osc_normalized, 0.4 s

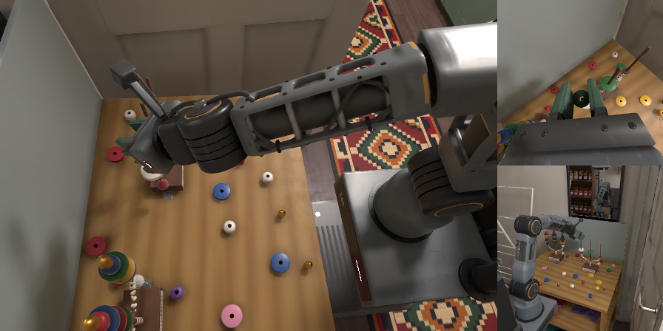R 610 -85 278, 68 -39 -62, -50 -87 -1, 25. Base. Camera 478 187 716, -9 -43 -90, -99 9 6

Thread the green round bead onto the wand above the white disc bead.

[0.006, -0.003, -0.138, 0.000, 0.000, 0.000, 0.99, 0.000, 0.000, 0.000]
